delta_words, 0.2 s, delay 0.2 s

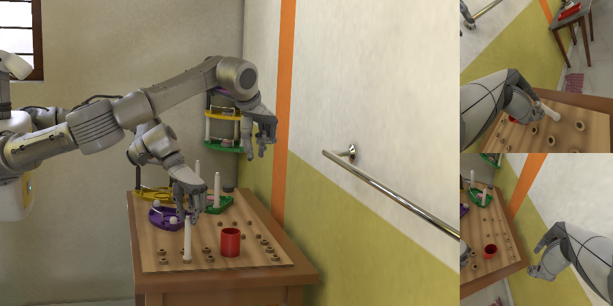R 77 323 1445, 0 100 0, 62 0 78, 17, tips 15 27 134, 17 75 135, 7 47 80, -11 43 71. L -96 526 1510, 1 100 -1, -84 2 55, 7, tips 16 -34 134, 17 -68 136, 7 -47 80, -11 -43 71. Base. Camera 663, 1 22 98, 100 -3 0

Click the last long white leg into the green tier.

R right 0 close 1t500501500i500500500m500500500r500501499 L down 6 tipaway 0 close 7t502482494i504519493m500500497r500500497 B500500500
